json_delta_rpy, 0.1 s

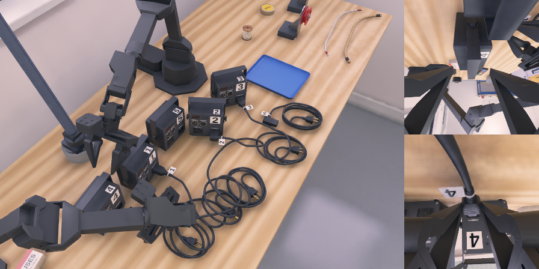R 318 -85 39, -75 -10 -66, 13 -99 0, 25. L 208 -71 165, 14 -67 -73, 99 12 8, 55. Camera 700 -362 928, -34 53 -78, 84 54 0

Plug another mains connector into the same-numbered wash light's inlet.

{"right": {"grip": 0.23}, "left": {"position": {"x": 0.7, "y": -2.3, "z": -2.0}}}
